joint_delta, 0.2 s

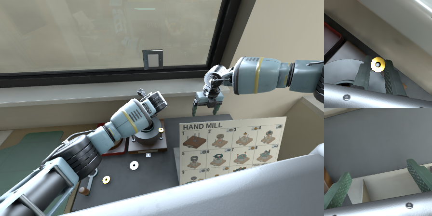R joints 110 48 -118 91 -84 70 -133, 490 -319 963, -1 -1 -100, -11 -99 1, 98. L joints 70 -8 -69 57 16 -85 79, 595 -33 923, 56 20 -80, 33 -94 0, 23. Torso joints 508. Base. Head -12 45. Camera 105 -17 1436, 69 -15 -71, -21 -98 0

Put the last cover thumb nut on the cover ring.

L496522497532510517466490 B500500500 E500500
